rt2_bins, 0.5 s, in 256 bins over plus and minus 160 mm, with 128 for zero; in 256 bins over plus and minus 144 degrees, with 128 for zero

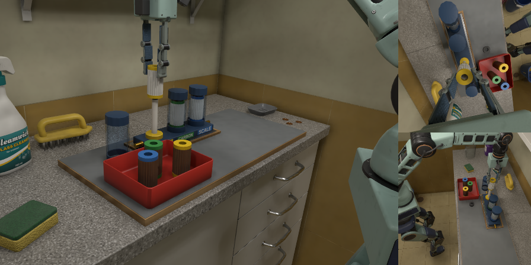R 590 -226 1113, -1 -1 -100, -91 41 1, 40. Base. Camera 244 553 1268, 25 -90 -36, -95 -29 7

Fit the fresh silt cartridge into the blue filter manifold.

0 128 128 119 128 128 128 189 128 128 128
